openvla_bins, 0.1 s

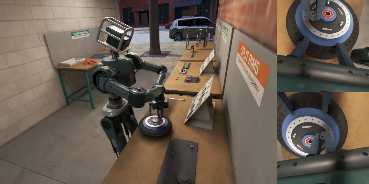R 158 173 1166, 8 91 42, 99 -11 5, 12. L 133 168 1240, -6 93 -36, -99 0 17, 70. Base. Camera 749, -8 -91 -41

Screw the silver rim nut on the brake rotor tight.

128 128 128 126 101 116 63 128 128 128 128 128 128 162 128 128 128
